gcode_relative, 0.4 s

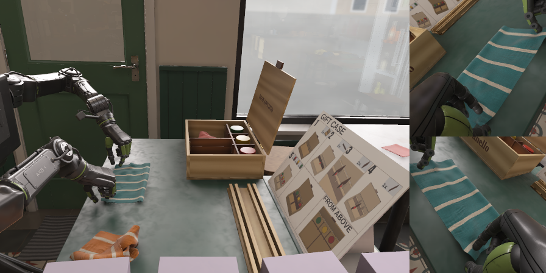R 389 -40 821, -6 17 -98, 87 49 3, 8, tips 15 30 124, 16 63 125, 6 44 74, -10 40 66, -22 39 60. L 393 183 821, -6 -16 -98, -87 49 -3, 8, tips 15 -30 125, 15 -63 125, 6 -44 74, -10 -40 66, -22 -39 59. Base. Camera 614 -832 1347, 9 92 -38, 100 -8 4

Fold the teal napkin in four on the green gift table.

T1 G91 G1 X-8.3 Y-7.6 Z13.5 A-2.2 B0.2 C4.3 S8.5
T2 G91 G1 X-8.5 Y7.3 Z12.6 A1.9 B0.6 C-3.9 S9.0
